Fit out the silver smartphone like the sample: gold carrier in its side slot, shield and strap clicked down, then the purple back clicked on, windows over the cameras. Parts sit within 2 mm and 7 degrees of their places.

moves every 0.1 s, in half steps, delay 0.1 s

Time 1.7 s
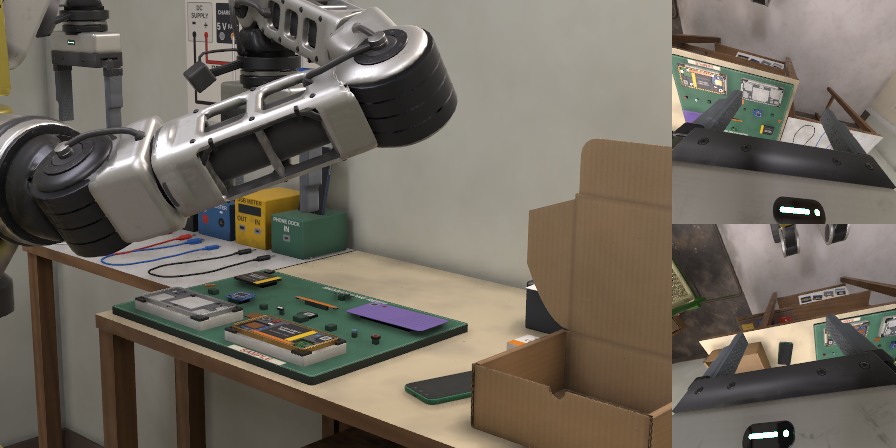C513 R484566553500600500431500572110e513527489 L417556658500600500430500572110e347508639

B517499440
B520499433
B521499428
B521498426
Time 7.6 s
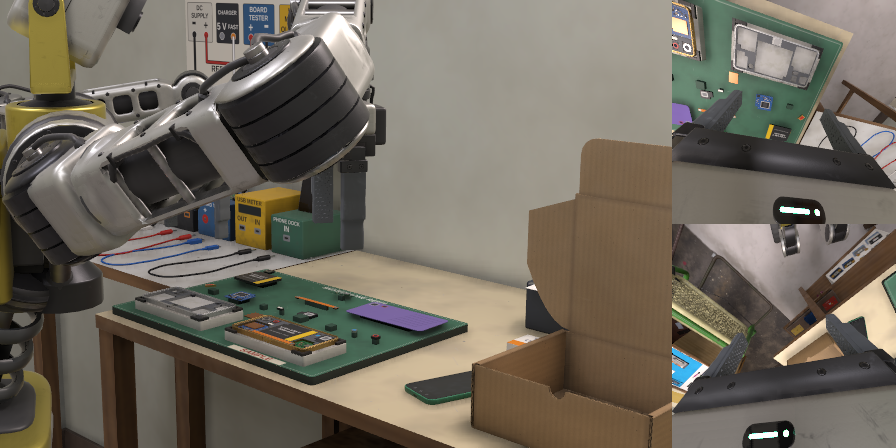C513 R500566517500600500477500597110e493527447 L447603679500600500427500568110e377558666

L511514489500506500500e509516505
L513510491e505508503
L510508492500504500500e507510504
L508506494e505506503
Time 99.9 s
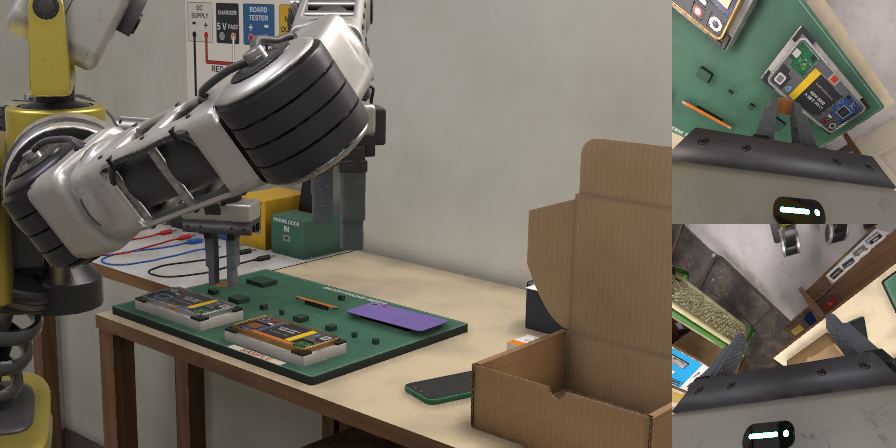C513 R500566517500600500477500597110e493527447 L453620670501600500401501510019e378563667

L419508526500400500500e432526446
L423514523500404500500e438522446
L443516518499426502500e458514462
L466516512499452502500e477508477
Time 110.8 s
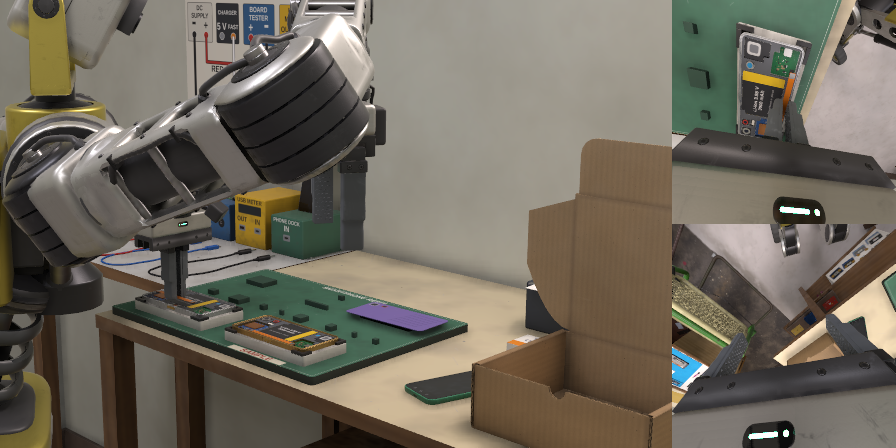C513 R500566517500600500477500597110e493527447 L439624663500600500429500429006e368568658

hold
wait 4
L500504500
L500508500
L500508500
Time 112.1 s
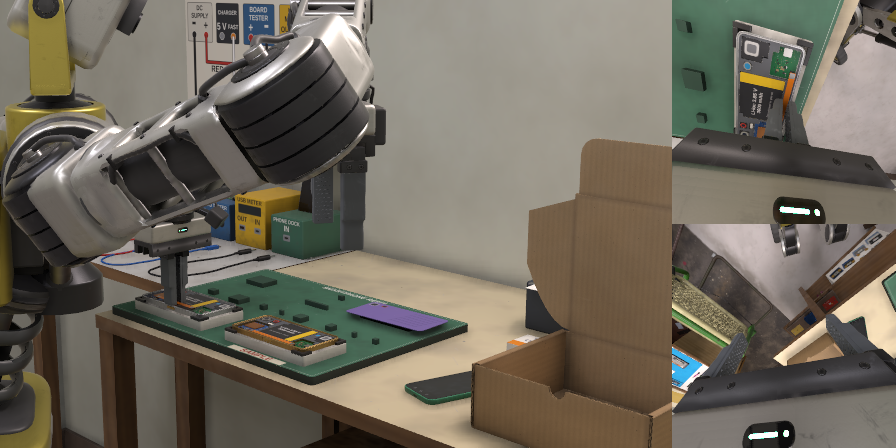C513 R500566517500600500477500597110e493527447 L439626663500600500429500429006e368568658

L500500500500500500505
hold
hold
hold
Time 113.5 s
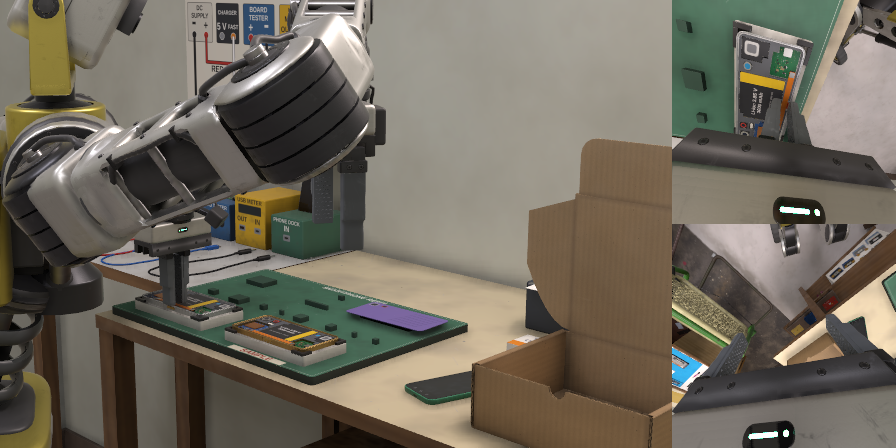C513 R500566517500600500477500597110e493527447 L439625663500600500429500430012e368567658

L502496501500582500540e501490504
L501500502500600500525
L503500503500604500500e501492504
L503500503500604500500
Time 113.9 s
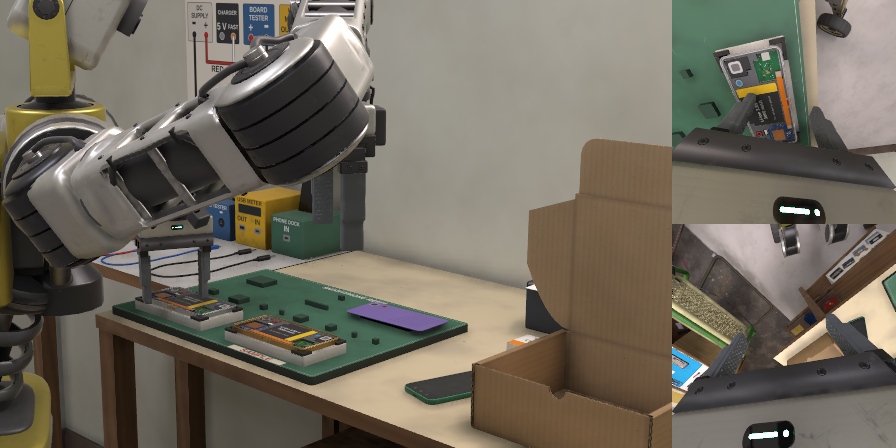C513 R500566517500600500477500597110e493527447 L440624663500600500401500483076e368565659

L501500502500604500500e501492502
L501500502500604500500
L503500503500596500500e503490505
L502502501500560500500
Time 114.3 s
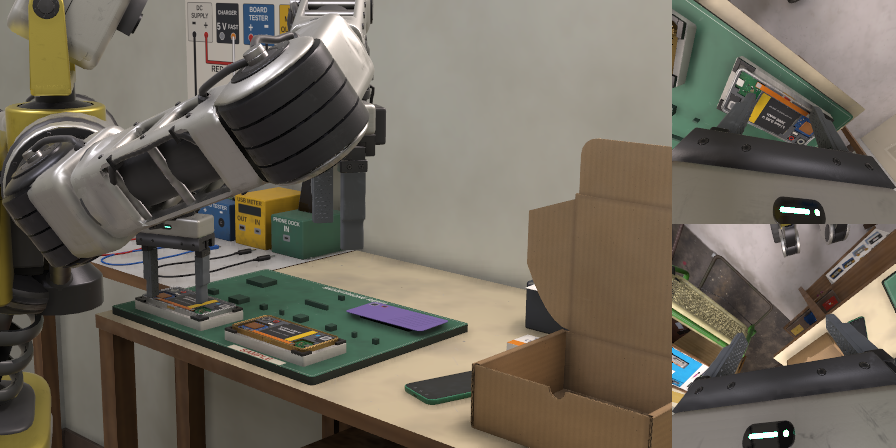C513 R500566517500600500477500597110e493527447 L440624664500600500418500557076e369563660

L500504500500522500500
L500506500
L500508500
L500512500
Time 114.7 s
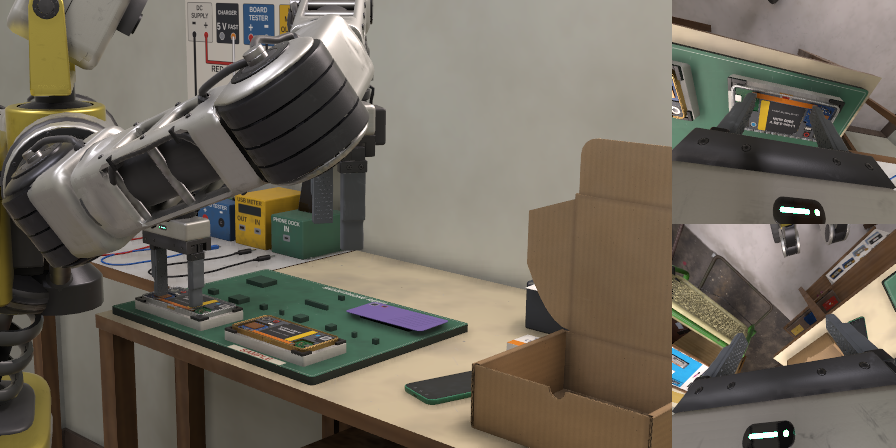C513 R500566517500600500477500597110e493527447 L441625664500600500430500571076e369562660

L500512500
L500514500
L500518500
L499518502
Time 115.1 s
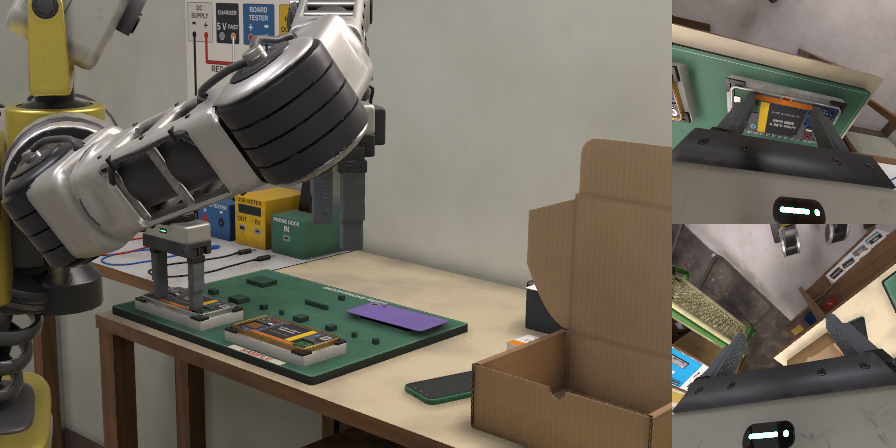C513 R500566517500600500477500597110e493527447 L441626664500600500430500571076e369562661

hold
hold
L499512502
L499506502
L499496502
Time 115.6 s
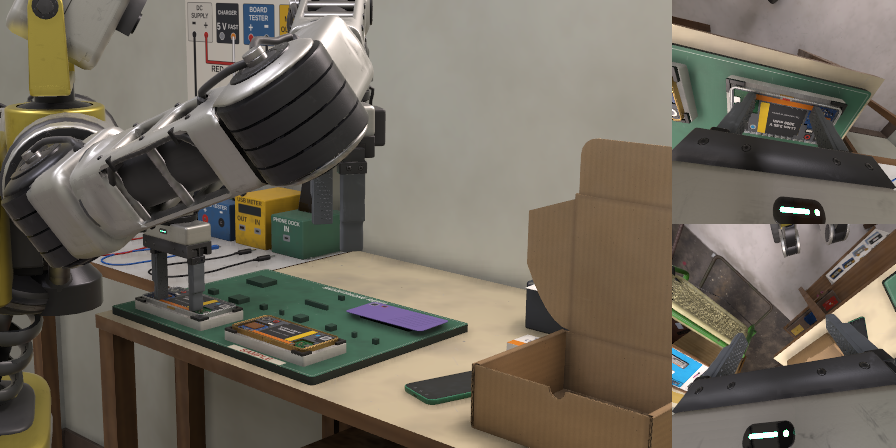C513 R500566517500600500477500597110e493527447 L441626664500600500430500571076e369562661

L504486501500502500500
L528476497500516500500e524500519
L557474495500532500500e556498540
L586478496500546500500
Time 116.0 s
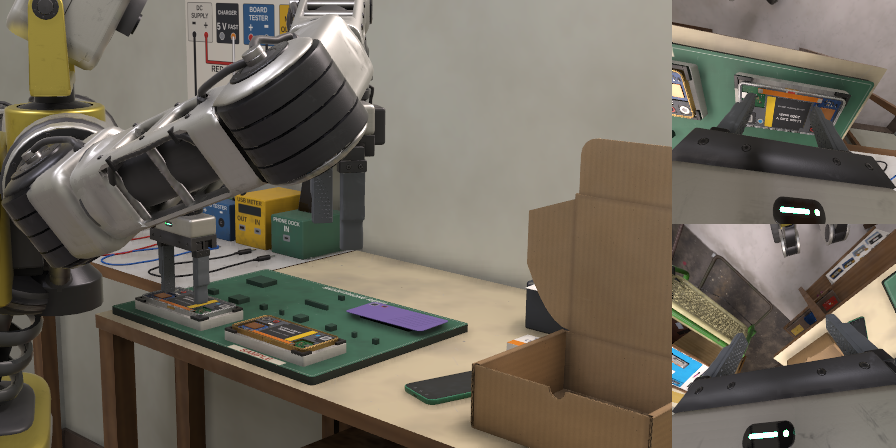C513 R500566517500600500477500597110e493527447 L447622663500600500439500579076e375562665

L603484495500554500500
L609488494501556498500
L610490492501556498500
L610494492500556500500
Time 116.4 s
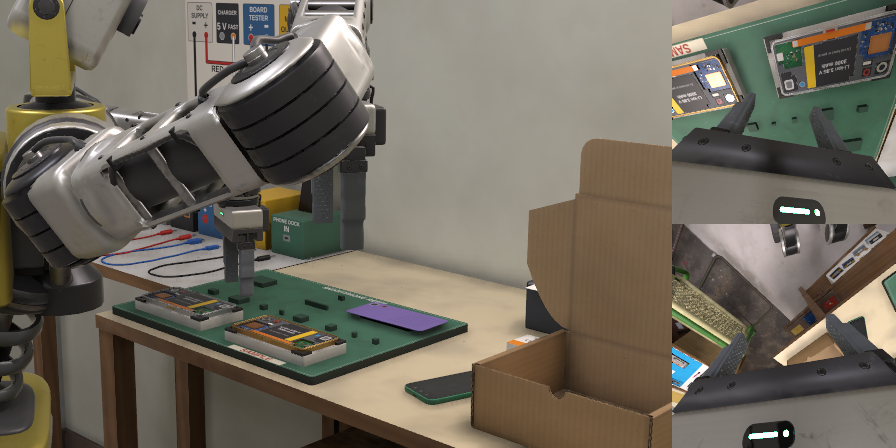C513 R500566517500600500477500597110e493527447 L470619662500600500476500597076e400555676

L610496492500556500500
L609500494501556498500e615472502
L611502495501556498500
L611504495501558498500
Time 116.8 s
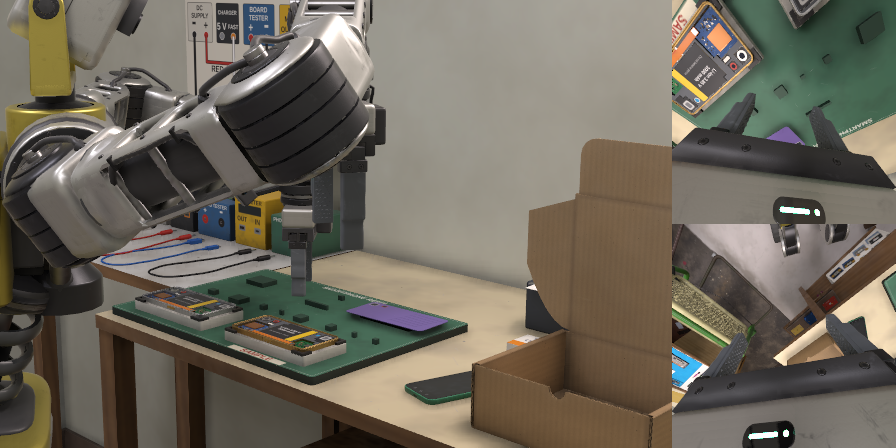C513 R500565517500600500477500597110e493527447 L494619660500600500519500598076e426549677

L610508492501558498500
L607512494501556498500
L601518494500554500500e595504461
L573520497500542500500e569504467
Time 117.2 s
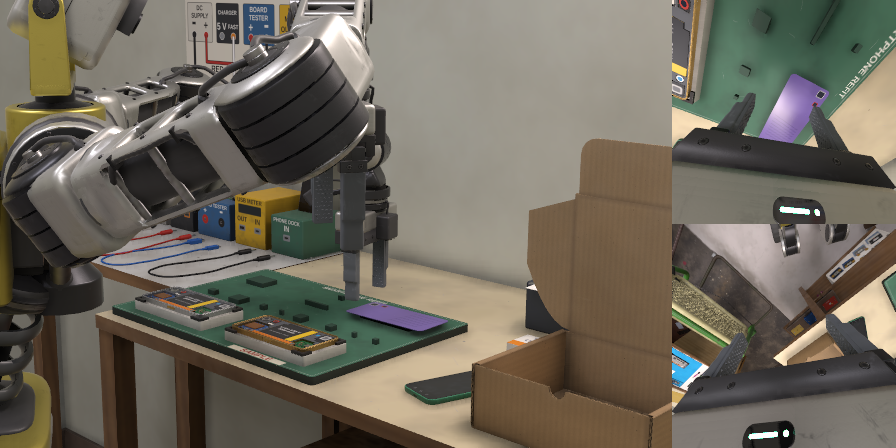C513 R500566517500600500477500597110e493527447 L518622658499600499558501581076e449549669

L542516499501528498500
L518512503
L508508502501504498500
L504504501
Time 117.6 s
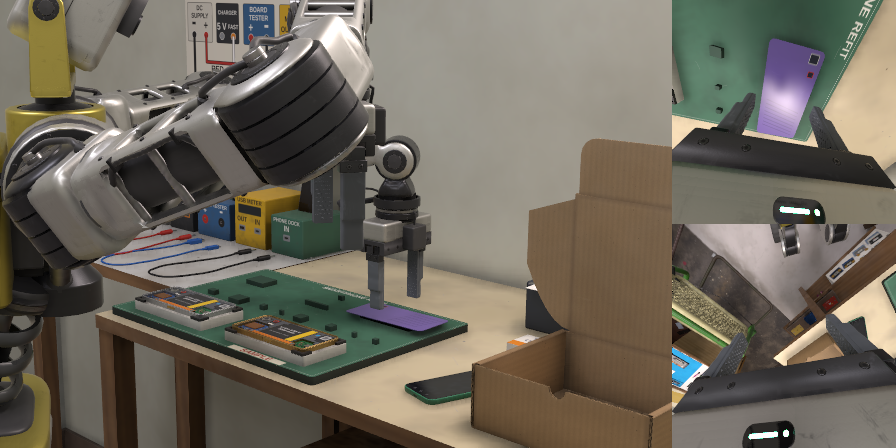C513 R500566517500600500477500597110e493527447 L524625658500600500568500573076e455550666

hold
hold
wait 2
L498514499
L498526499
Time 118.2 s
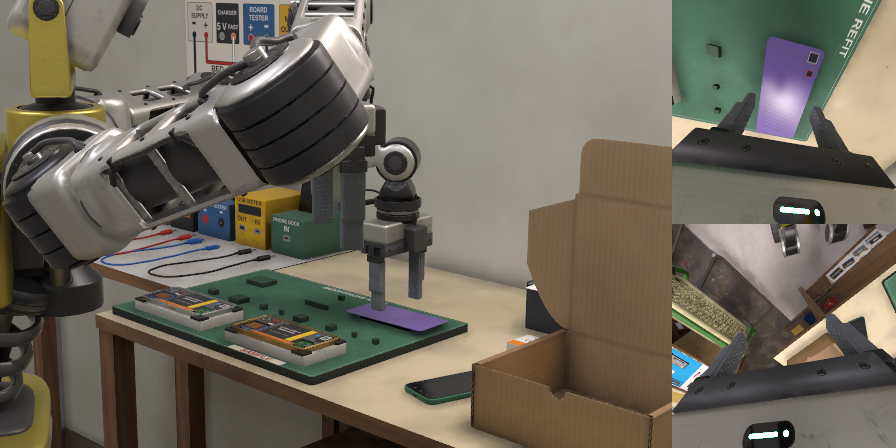C513 R500566517500600500477500597110e493527447 L524625658500600500568500573076e455551666

L500524500
L500514500
L500508500
L500506500
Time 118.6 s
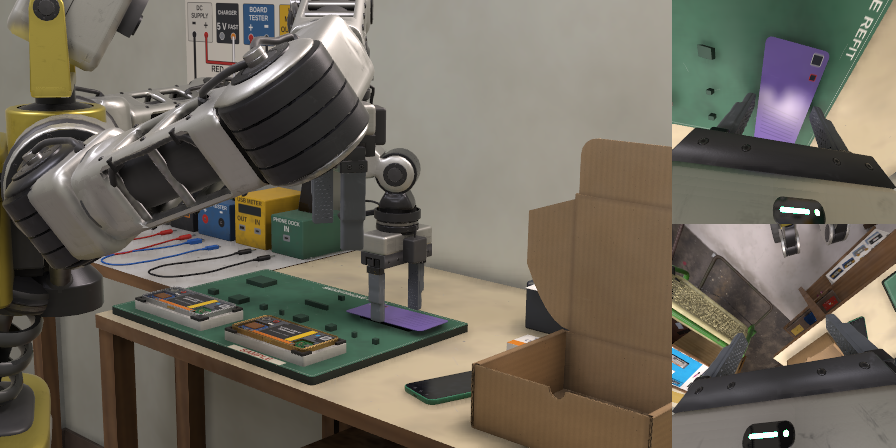C513 R500566517500600500477500597110e493527447 L524629658500600500568500573076e455553666

hold
hold
L500500500500500500494
hold
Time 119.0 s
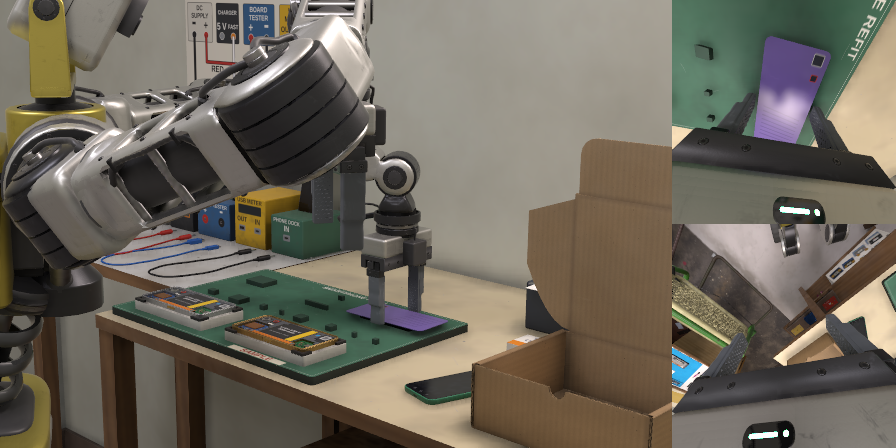C513 R500566517500600500477500597110e493527447 L524630658500600500568500573072e455553666

L500500500500500500497
hold
L500500500500500500497
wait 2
L500488500
L496476501
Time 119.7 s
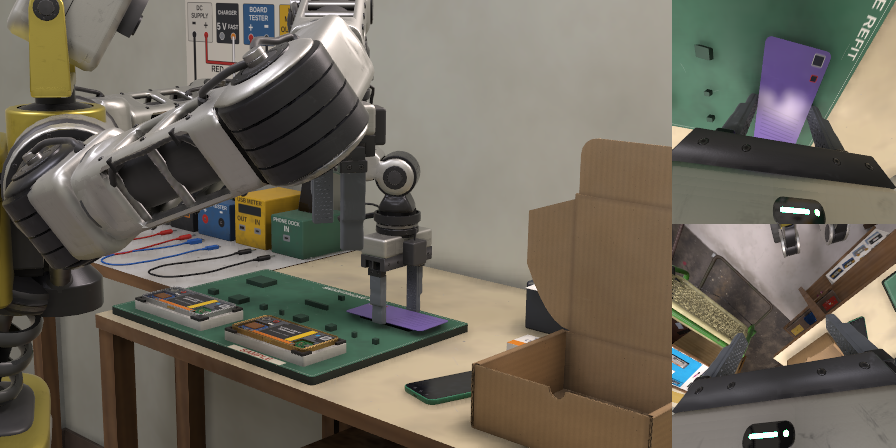C513 R500566517500600500477500597110e493527447 L524629658500600500568500573069e455552666

L472468503
L444466508
L413468514
L390474516499502502500e395488538
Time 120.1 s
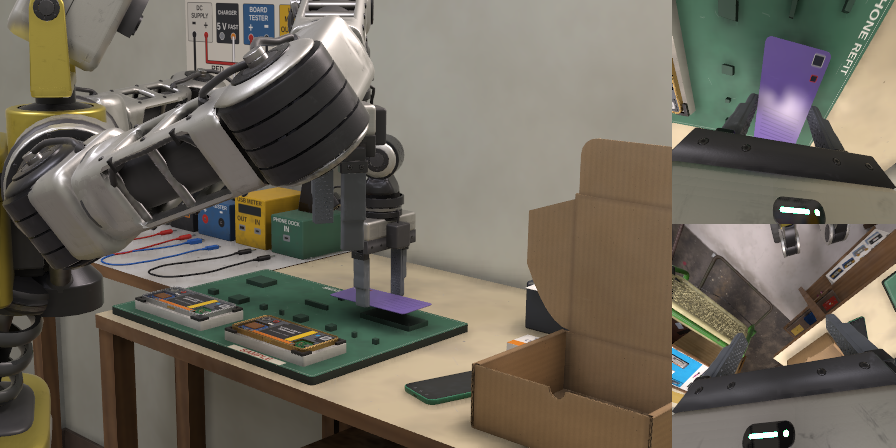C513 R501566517500600500477500597110e493527447 L512622660501600500568500573069e443549672

L378482515e382498532
L376488514e374508522
L375494518500502500500
L375498518
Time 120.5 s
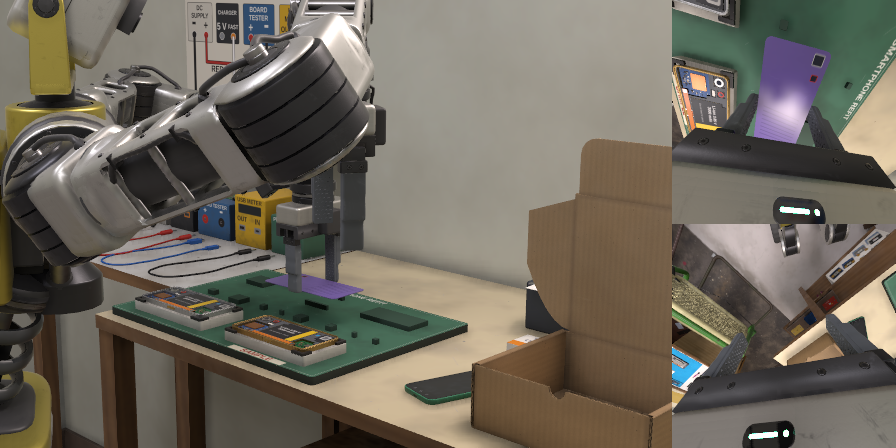C513 R500566517500600500477500597110e493527447 L486619663501600500569499572069e416551677

L376502516499502502500
L377506517
L382512516499502502500e381536458
L393518515e393536451
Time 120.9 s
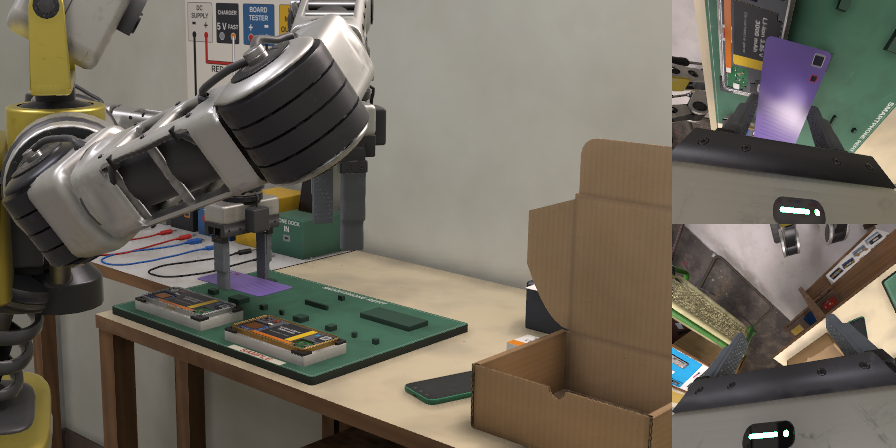C513 R500566517500600500477500597110e493527447 L459620667500600500570500571069e387558671

L425520509
L457516507
L480512505
L491508502
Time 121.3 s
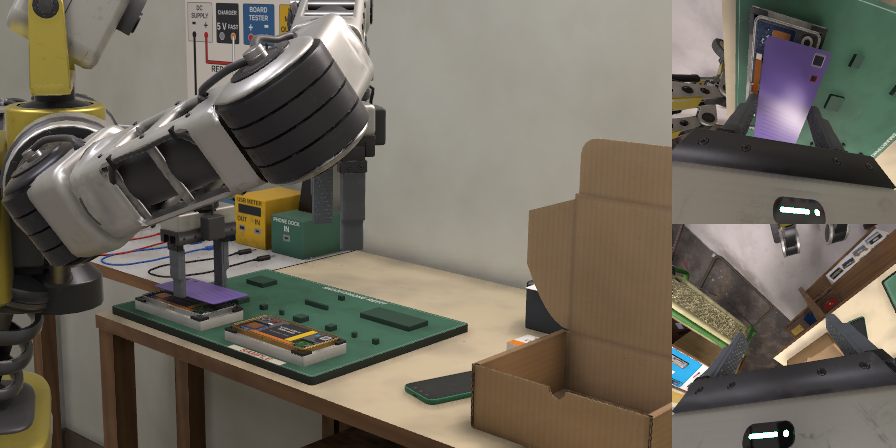C513 R500566517500600500477500597110e493527447 L448623669500600500570500571069e376561665

L498504499
hold
hold
L500500500
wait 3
L486502498
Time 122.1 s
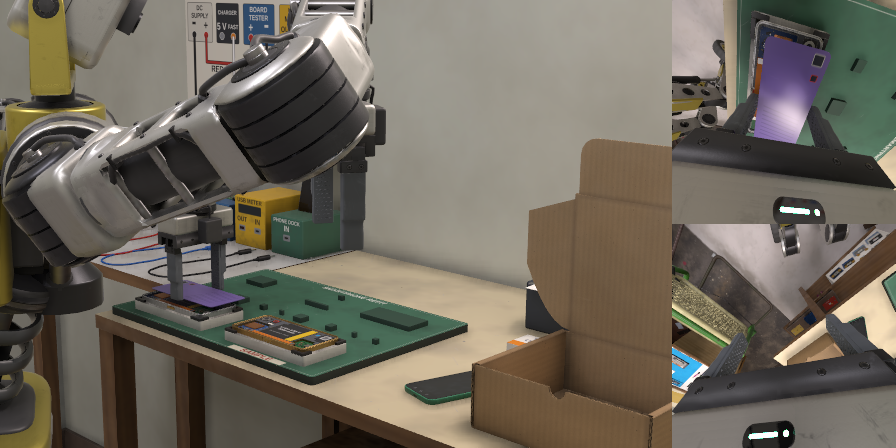C513 R500566517500600500477500597110e493527447 L447624669500600500570500571069e376561665

L474504497
L478504498
L492506500
L500506500
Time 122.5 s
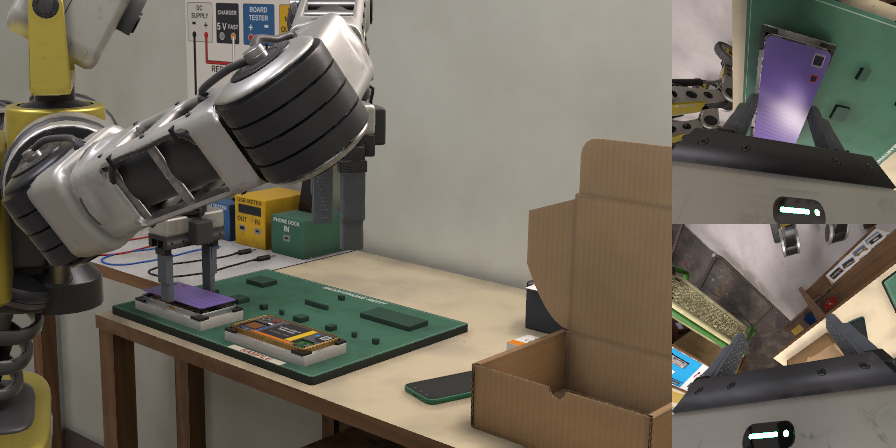C513 R500566517500600500477500597110e493527447 L443625669500600500570500571069e372561663

L500506500
L500504500
hold
hold
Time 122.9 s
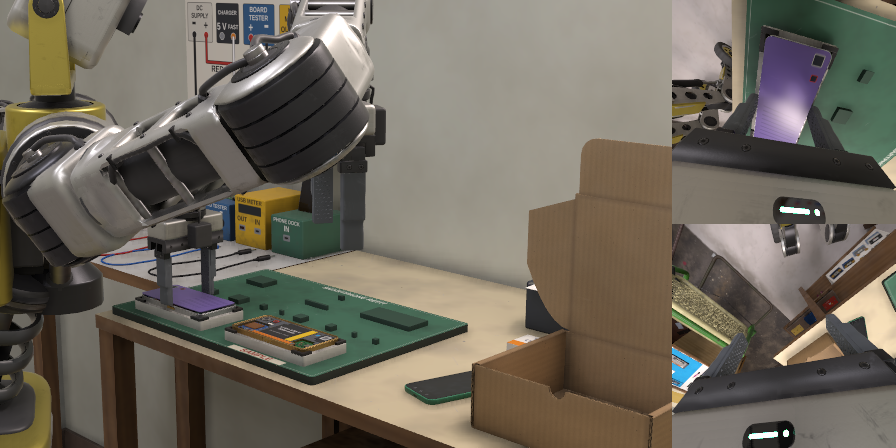C513 R500566517500600500477500597110e493527447 L444626669500600500571500571069e372561663

L500500500500500500505
hold
hold
hold
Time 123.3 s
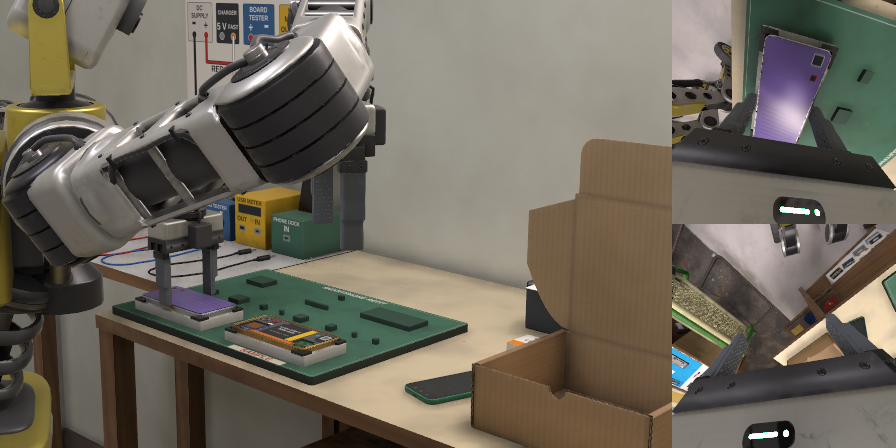C513 R500566517500600500477500597110e493527447 L444626669500600500571500571074e372561663

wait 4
L500496500
L500494500500500500466
hold
hold
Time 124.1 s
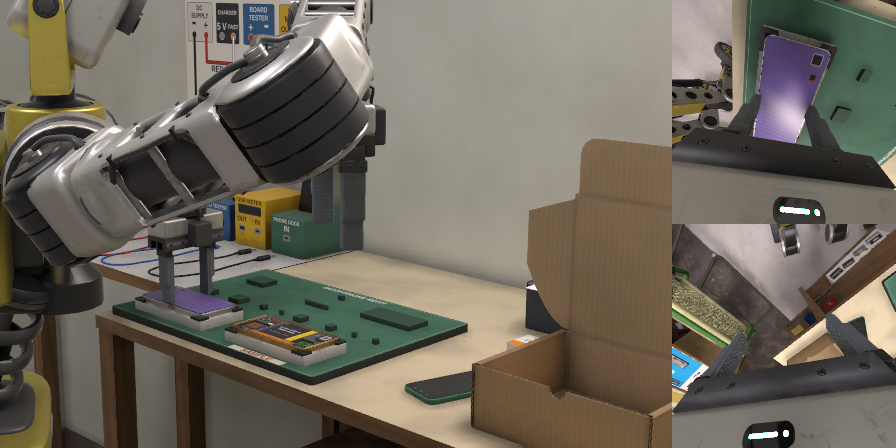C513 R500566517500600500477500597110e493527447 L444625669500600500570500571040e372561663

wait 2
L500502500
L500504500
L500510500
L500514500
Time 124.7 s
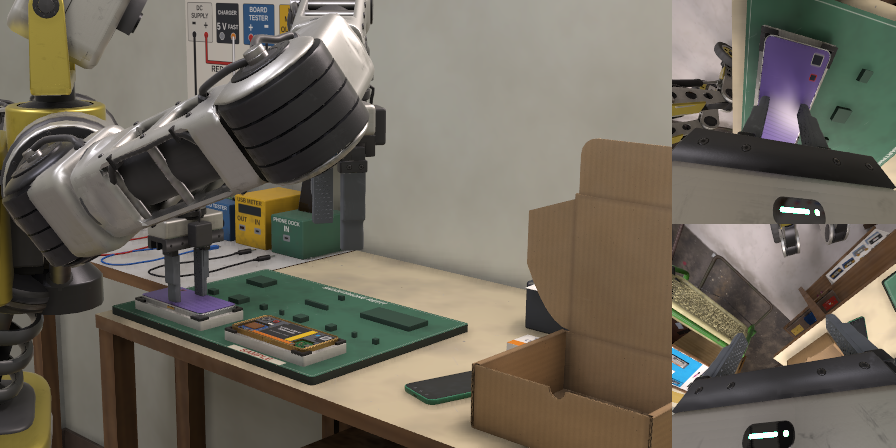C513 R500566517500600500477500597110e493527447 L444626669500600500571500571040e372561663

L500520500
L500526500
L500526500
hold
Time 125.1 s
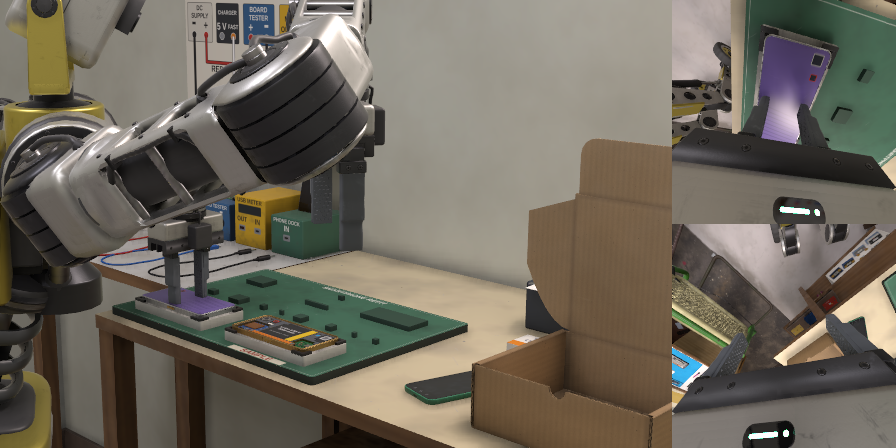C513 R500566516500600500477500597110e493527447 L444626668500600500571500571040e373561663

hold
L500518500
L500510500e499510498
L500500500e497508497
L500484500
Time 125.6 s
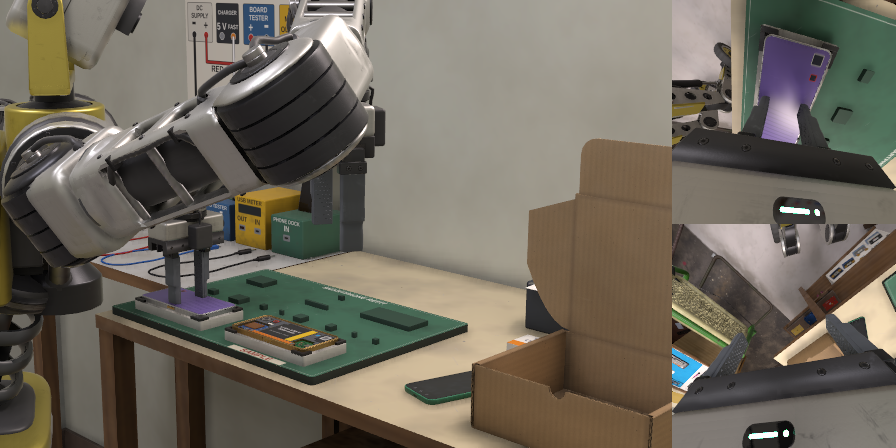C513 R500566517500600500477500597110e493527447 L444626668500600500571500571040e373562663

L500458500
L500436500500502500540
L500424500500502500540e500502500
L500424500500500500540e506510502
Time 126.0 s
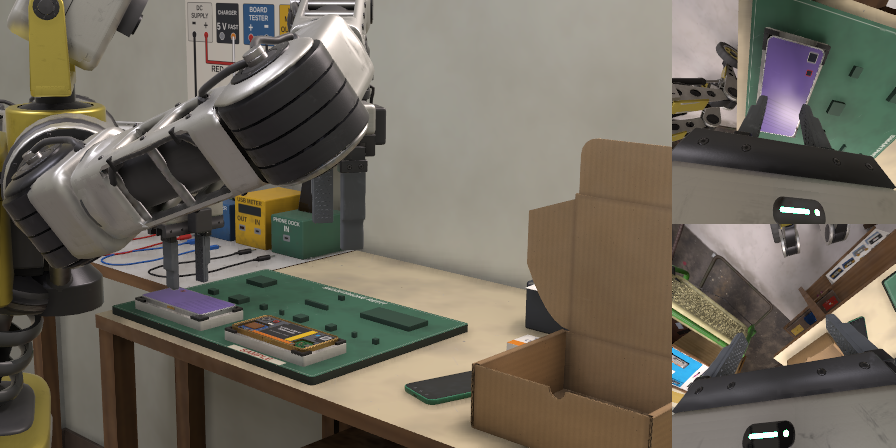C513 R500565517500600500477500597110e493527447 L444616669500600500571500570076e372562662

L500442500500500500530e505506503
L500462500
L500478500
L500488500
